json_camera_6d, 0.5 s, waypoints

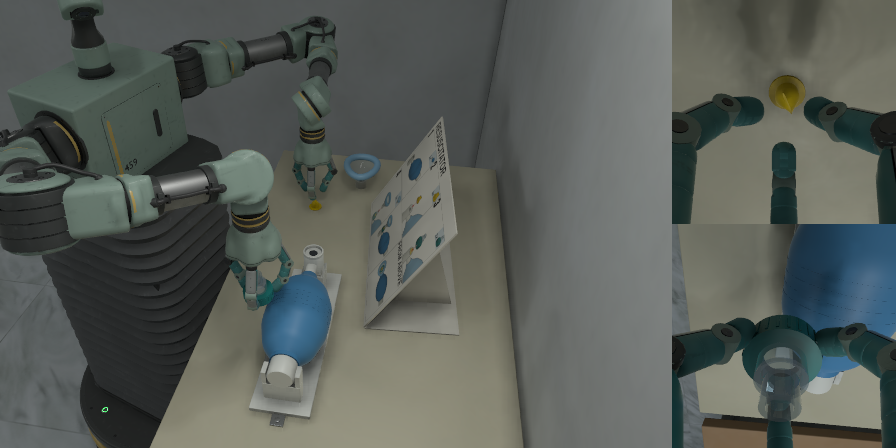R -135 113 982, -1 78 63, 86 33 -40, 44, tips 0 -29 146, 20 19 144, -31 13 146. L -56 -88 1417, 0 77 63, 90 -27 34, 32, tips 0 24 147, 21 -12 146, -20 -12 147. Base. Camera 881, 1 -78 -63
{"right": {"position": [-0.135, 0.113, 0.982], "rotation": [0.513, -0.535, 0.671, 0.858, 0.326, -0.396], "gripper": 0.044, "thumb": [0.000, -0.029, 0.146], "index": [0.020, 0.019, 0.144], "middle": [-0.031, 0.013, 0.146]}, "left": {"position": [-0.056, -0.088, 1.417], "rotation": [-0.433, -0.571, 0.698, 0.901, -0.272, 0.337], "gripper": 0.032, "thumb": [0.000, 0.024, 0.147], "index": [0.021, -0.012, 0.146], "middle": [-0.020, -0.012, 0.147]}, "base": [0.000, 0.000, 0.000]}

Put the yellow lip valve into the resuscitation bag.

{"right": {"position": [-0.136, 0.113, 0.982], "rotation": [0.513, -0.536, 0.670, 0.858, 0.326, -0.397], "gripper": 0.029, "thumb": [0.001, 0.008, 0.125], "index": [-0.016, -0.012, 0.113], "middle": [0.016, -0.008, 0.114]}, "left": {"position": [-0.056, -0.085, 1.419], "rotation": [-0.433, -0.569, 0.699, 0.901, -0.271, 0.338], "gripper": 0.032, "thumb": [0.000, 0.024, 0.147], "index": [0.021, -0.012, 0.146], "middle": [-0.021, -0.011, 0.147]}, "base": [0.000, 0.000, 0.000]}
